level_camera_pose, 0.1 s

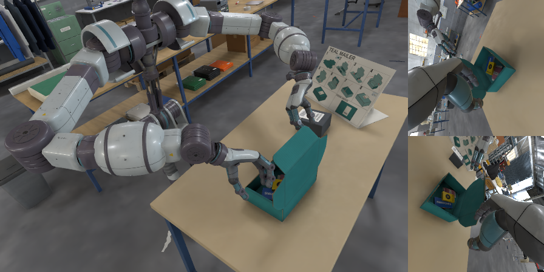R 51 631 546, 26 91 -33, 85 -5 52, 59, tips 21 18 153, 30 97 154, 6 98 155. L 306 658 865, 37 85 -39, 74 -2 67, 39, tips 21 -29 153, 30 -88 155, 6 -88 154. Base. Camera 1673, -10 60 80, 99 17 0
R513658386526591467585495552059t500500500i500500500m500500500 L577665466537585461574498567039t500500500i500500500m500500500 B500500500

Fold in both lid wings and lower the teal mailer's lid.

R516658387535589471571495570058 L580663461529583453588497548046t500503500i500497500m500498500
